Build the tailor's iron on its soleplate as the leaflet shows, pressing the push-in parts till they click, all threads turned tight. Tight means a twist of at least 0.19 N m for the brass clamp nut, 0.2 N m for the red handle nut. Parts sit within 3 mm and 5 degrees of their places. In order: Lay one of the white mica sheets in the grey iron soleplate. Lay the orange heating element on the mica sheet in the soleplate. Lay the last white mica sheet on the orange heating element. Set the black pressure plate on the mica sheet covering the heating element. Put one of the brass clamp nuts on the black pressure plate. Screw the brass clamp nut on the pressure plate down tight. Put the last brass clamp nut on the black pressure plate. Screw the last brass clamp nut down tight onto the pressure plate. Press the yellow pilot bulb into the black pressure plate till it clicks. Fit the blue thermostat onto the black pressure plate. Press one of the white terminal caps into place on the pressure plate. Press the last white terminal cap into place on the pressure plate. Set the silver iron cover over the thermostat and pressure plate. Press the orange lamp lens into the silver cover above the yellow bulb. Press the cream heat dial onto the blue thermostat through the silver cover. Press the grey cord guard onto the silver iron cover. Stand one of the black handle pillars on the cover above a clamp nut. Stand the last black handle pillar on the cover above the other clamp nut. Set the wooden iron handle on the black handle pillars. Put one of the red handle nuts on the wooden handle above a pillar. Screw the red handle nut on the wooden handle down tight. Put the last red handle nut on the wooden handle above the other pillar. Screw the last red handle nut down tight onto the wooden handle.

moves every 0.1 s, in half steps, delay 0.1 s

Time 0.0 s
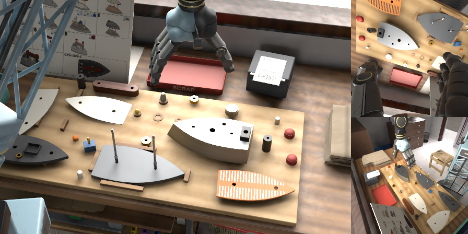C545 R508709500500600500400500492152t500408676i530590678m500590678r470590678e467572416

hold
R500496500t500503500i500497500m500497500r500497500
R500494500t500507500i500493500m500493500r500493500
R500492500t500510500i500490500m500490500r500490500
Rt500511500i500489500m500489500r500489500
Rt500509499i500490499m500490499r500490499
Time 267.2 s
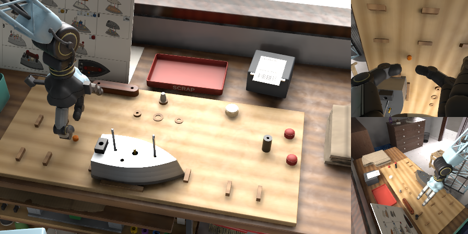C545 R431753496501600499521501598030t500471658i530625657m500524660r470624657e391591441

R498512501t500505498i500495504m500493497r500496504
R498508501t500502500i500500499m500500499r500501500
Ri500501499m500502501r500501499
R500502500
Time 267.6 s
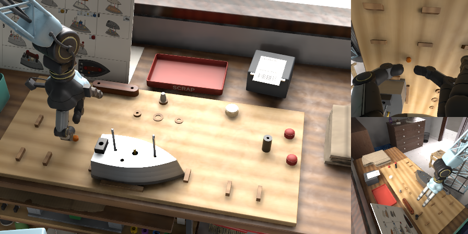C545 R431756497501600499521501598023t500475657i530622659m500521659r470624658e391593442

Rm500502501r500501499
hold
R500502500r500503497
R499514498r500504497
R499526498
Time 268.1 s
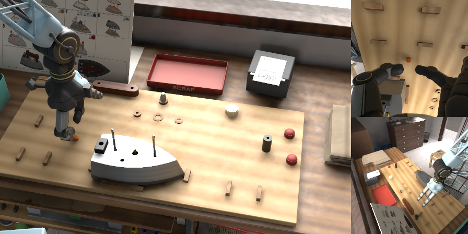C545 R431756497501600499521501598026t500474658i530625657m500523660r470622659e391593442

R499538498r500503497
R500538500r500501499
R502532499
R500520500
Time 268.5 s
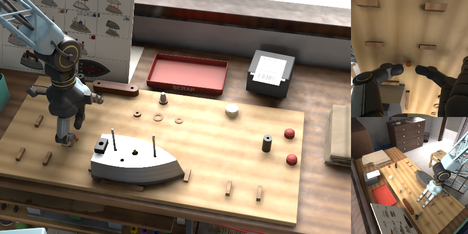C545 R431762496501600499521501598026t500474658i530625657m500523660r470625657e393597446

R500508500
hold
hold
Rt500504500m500496500
Rt500505500m500495500
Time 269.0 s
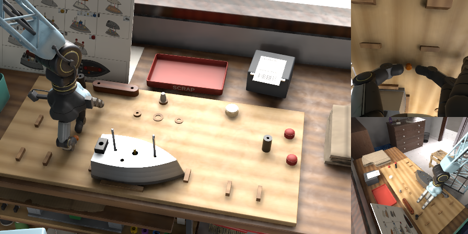C545 R431765496501600499521501598026t500474658i530625657m500523660r470625657e393598448

Rm500495500
Rt500504500m500495500
Rt500503500m500495500
Rt500503500m500495500
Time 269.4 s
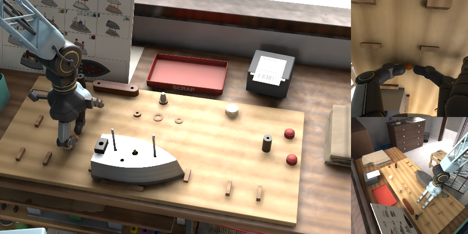C545 R431765496501600499521501598016t500479658i530625657m500518660r470625657e393598448

Rt500504500m500495500
Rt500504499m500495500
Rt500501499m500498500
Rt500501498i500499501m500497498r500499501
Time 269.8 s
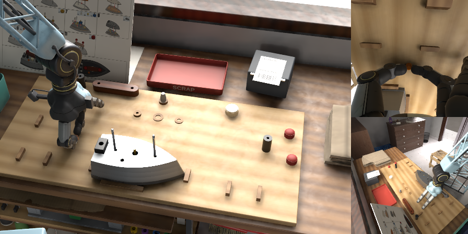C545 R431765496501600499521501598009t500482659i530625657m500514661r470625657e393598448

Rt500502498i500493506m500495497r500494505
Rm500495497r500493506
Rt500504498i500493506m500494497r500493506
Rt500505498i500492506m500493497r500492506
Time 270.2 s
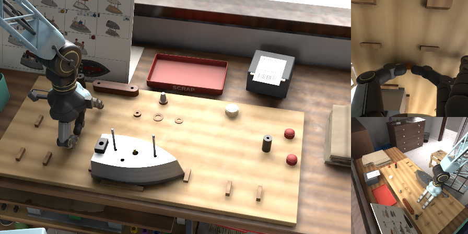C545 R431765496501600499521501598008t500481658i530620661m500513660r470620661e393598448

Ri500492506r500492506
Ri500492506r500492506
Ri500492505m500493496r500492505
Ri500492505r500492505
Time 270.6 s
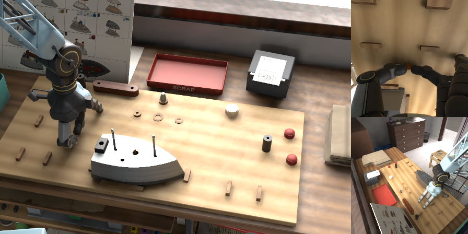C545 R431765496501600499521501598008t500482658i530612667m500513660r470612667e393598448

R500494497
R502484496498500501500i500492505r500492505
R507470492
R513458490
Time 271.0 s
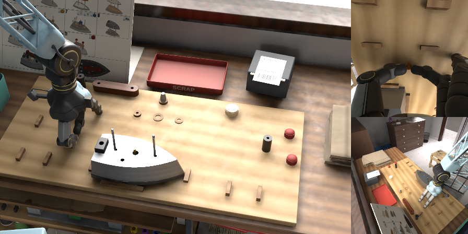C545 R431764496500600499521500598008t500482659i530605672m500513660r470605672e394597447

R526440478e500462460
R537422467e505450446
R551408451e514440432
R562402443
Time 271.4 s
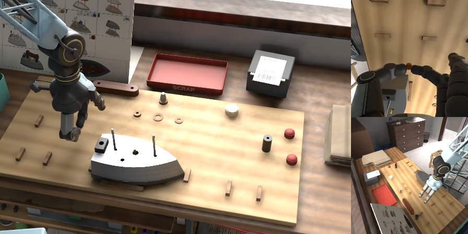C545 R436752492500600499521501598008t500482659i530601674m500513660r470601674e394589439

R572406436
R577410432
R578422431
R577434429
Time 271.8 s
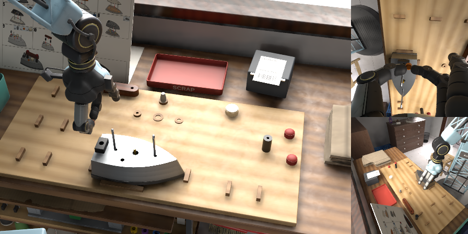C545 R449733480500600500521500598008t500482659i530601674m500513660r470601674e401576423

R569460438
R557486449
R536522468
R520548483e513520540
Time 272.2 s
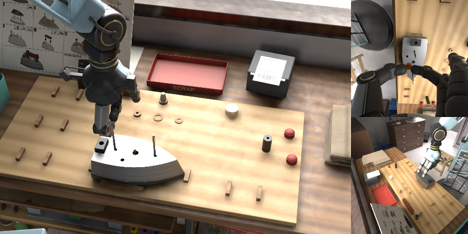C545 R463724467500600500521500598008t500482659i530601674m500513660r470601674e407570413

R507576492e514534562
R503586498e520540570
R502578499e523538558
R502554499e520526540
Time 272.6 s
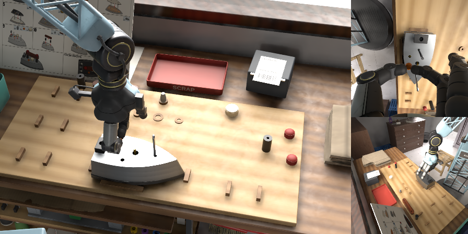C545 R465737465500600498521502598008t500482659i530601674m500513660r470601674e411576423

R500528500e513514518
Re506504505
hold
hold
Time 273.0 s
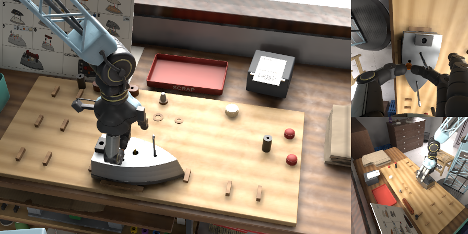C545 R466745465500600499521501598008t500482659i530601674m500513660r470601674e414580429

hold
R500510500
R498518501
R500526503
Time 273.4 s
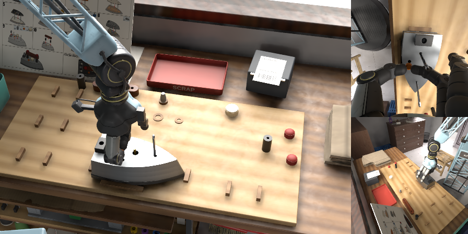C545 R466746465500600499522501598008t500482659i530601674m500513660r470601674e414580429

R500524503
R500520500
R500512500
hold
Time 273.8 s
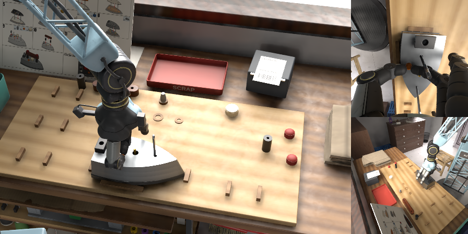C545 R466750466500600499521501598008t500482659i530601674m500513660r470601674e416582432

hold
hold
Rt500507496i500501499m500490495r500501499
R500502500t500512493i500503498m500482489r500503498
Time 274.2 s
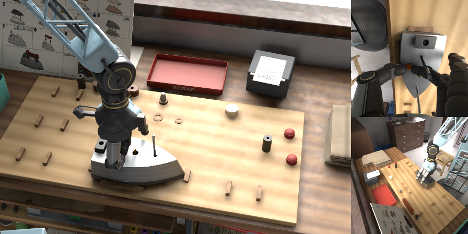C545 R466751466500600499521501598008t500482659i530601674m500513660r470601674e416583432

R500504500t500518489i500502499m500474482r500502498
R500508500i500498500m500473482r500499500
R500512500i500497501r500496502
R500518500i500497501r500494503
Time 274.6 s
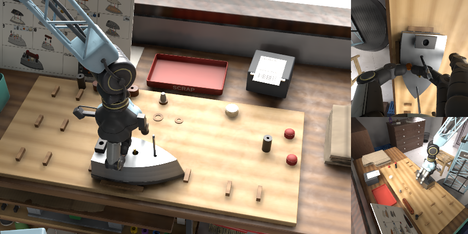C545 R466751465500600499521501598008t500482658i530601674m500513660r470601673e416583433

R500526500t500518489i500495502
R500528500
R500532500
R500532500i500498501r500498501
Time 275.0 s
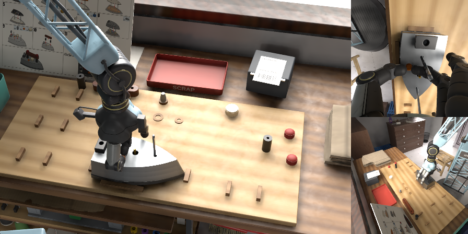C545 R466752465500600499521501598009t500482657i530596675m500514659r470596676e417583433

hold
R500530500
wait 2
R500518500
R500506500
R500500500
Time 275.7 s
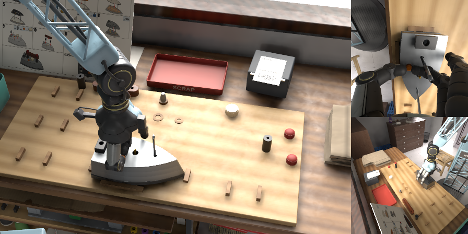C545 R466752466500600499521501598009t500481656i530595676m500514658r470595676e417583433

R500496500
R500494500
R500492500
R500492500t500518488m500472480
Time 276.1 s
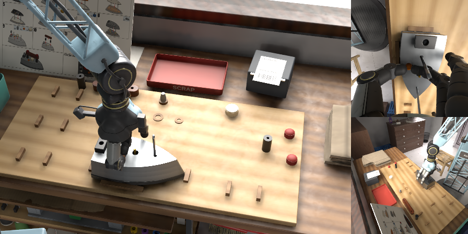C545 R466751466500600499521501598008t500482659i530595676m500513661r470595676e417583432

hold
R500498500
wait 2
R500504500t500509495m500485491
R500508500t500500501m500499500
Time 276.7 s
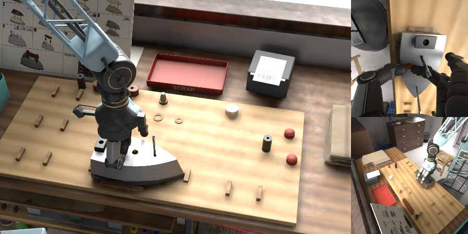C545 R466750465500600499521501598008t500482659i530595676m500513661r470595676e416582432

Rt500499500m500501500
hold
Rt500499499m500502500
R500500500t500497500i500508496m500504500r500508496
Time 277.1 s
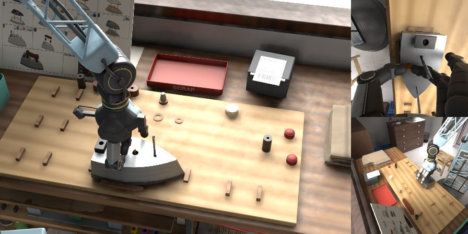C545 R466751466500600499521501598009t500481659i530595676m500514661r470595676e417583432

R500490500t500495499i500516492m500507499r500517491
R500478500t500492499i500517491m500509499r500522486e482492489
R500464500t500490499i500516490m500510499r500519487e474484479
R500452500t500489500i500513490m500511500r500513490e474478469
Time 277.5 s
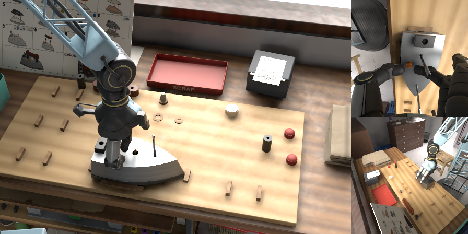C545 R466748465500600499521501598022t500476658i530610668m500521660r470612667e415582431

R504444502499502498500t500488502i500511491m500512500r500509493e478474464
R510444507499508498500t500492500i500508493e480478470
R527454522500522500500i500505496m500505500r500503497e486494491
R549466535500536500500t500498500
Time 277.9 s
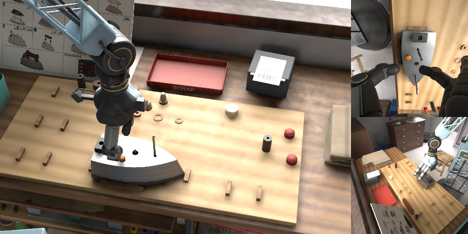C545 R467737466501600499525501597045t500465658i530623659m500533660r470624658e411577425

R574484552500554500500t500499500
R587496562500564500500
R595508569500570500500
R596516570502572499500
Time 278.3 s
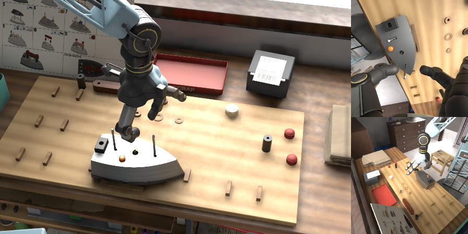C545 R482734477500600499559501580047t500463658i530625657m500534660r470624657e411582432

R596522570503572498500
R596524570503572498500e527584582
R596526570503572498500
R595530569503570498500
